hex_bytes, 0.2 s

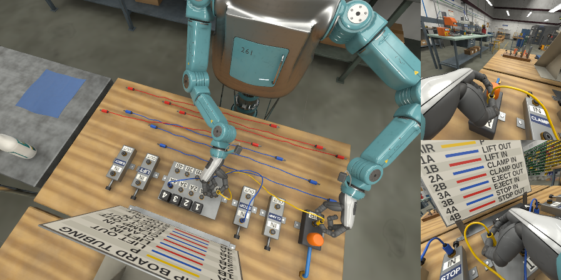R 30 729 117, 37 57 -73, -89 0 -45, 2, tips 18 34 106, 18 57 108, 6 45 62. L 356 721 25, -70 68 -21, -29 0 96, 2, tips 17 -35 106, 23 -57 108, 6 -46 62. Base. Camera 806, 0 91 42, 100 0 0

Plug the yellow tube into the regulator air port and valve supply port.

7F881880C7C48737DBFFF8008008008008008008008008007F77FB80F7AE8157A8FE6800800800800800800800800800800800800
